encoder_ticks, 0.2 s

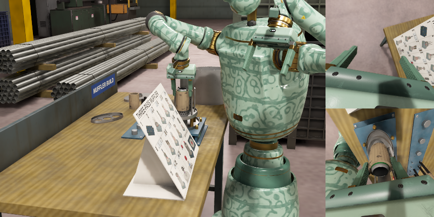R joints 124 19 -107 111 -97 104 6, 388 -78 202, -17 -18 -97, 73 -68 0, 54. L joints 105 83 -51 118 -147 136 -4, 442 449 388, 50 16 -85, 30 -95 0, 110. Torso joints 248. Base. Camera 1249 1307 602, -47 -84 -28, -87 49 -1
3456,2267,834,3313,946,3226,2112,54,3242,2991,1463,3387,381,3597,2002,110,248,0,0,2048

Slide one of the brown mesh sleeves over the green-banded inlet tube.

3424,2264,817,3319,922,3198,2135,50,3241,2991,1463,3387,381,3596,2002,110,248,0,0,2048
